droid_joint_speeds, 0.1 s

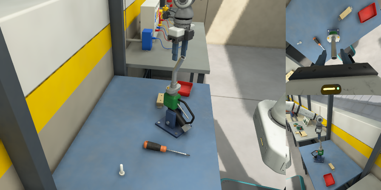R joints 6 12 104 0 65 24, 526 -47 378, 0 0 -100, -50 -87 0, 46. Torso joints 511. Base. Camera 448 816 744, 22 -81 -55, -97 -26 0

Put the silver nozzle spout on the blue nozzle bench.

[0.00, 0.13, 0.25, 0.00, -0.37, -0.03, 0.67, 0.000, 0.000, 0.000, 0.00]
